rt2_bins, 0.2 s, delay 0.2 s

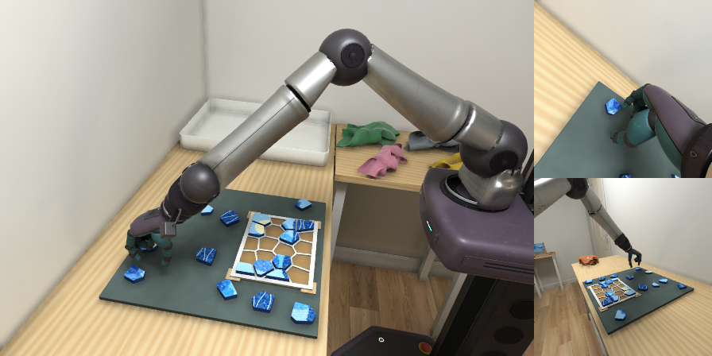R 725 186 65, 2 -1 -100, 100 2 2, 31, tips 15 15 124, 15 79 126, 6 43 74, -10 40 66, -21 39 59. Base. Camera 401 736 659, 12 -84 -53, -98 -18 5

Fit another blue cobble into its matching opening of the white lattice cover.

0 129 128 127 128 128 128 171 128 128 128 128 128 128 128 128 128 128 128 128 128 128 128 128 128 128
